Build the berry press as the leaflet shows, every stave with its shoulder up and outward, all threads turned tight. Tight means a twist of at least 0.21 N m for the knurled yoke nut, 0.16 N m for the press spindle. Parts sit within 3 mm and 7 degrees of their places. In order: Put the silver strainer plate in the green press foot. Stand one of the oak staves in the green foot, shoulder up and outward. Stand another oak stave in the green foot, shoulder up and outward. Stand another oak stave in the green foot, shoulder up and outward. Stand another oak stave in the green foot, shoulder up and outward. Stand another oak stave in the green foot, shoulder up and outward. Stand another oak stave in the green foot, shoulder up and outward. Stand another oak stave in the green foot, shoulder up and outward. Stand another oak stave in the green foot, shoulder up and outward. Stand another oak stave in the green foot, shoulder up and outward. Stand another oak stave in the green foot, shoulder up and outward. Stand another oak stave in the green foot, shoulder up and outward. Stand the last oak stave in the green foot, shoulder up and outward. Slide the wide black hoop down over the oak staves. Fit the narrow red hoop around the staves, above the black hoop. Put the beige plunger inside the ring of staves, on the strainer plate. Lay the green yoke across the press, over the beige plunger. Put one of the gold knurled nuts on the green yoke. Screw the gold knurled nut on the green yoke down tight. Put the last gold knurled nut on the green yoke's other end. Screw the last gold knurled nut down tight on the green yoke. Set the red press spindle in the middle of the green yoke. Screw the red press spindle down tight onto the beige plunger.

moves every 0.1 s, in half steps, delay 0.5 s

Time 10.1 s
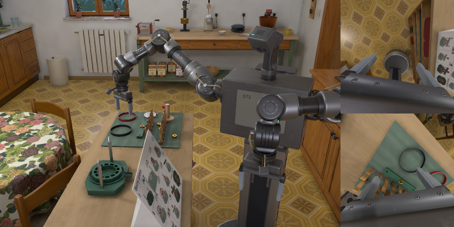C525 R434693675500600499427501568100e492593674 L571671461500600500412500547110e632594466

R551516597500506500500
R554516594500506500500
R554516591501506501500
R554514588503506500500
R551512585501504499500
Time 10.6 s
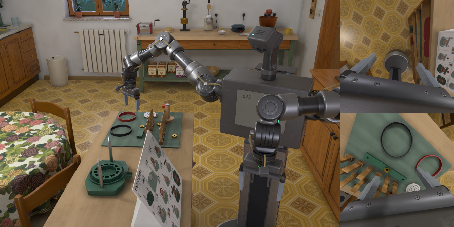C525 R443698702500600500431501572100e497598681 L571671461500600500412500547110e632594466

R545512572501504499500
R535518555
R520542535501502501500
R510564520
R505568509
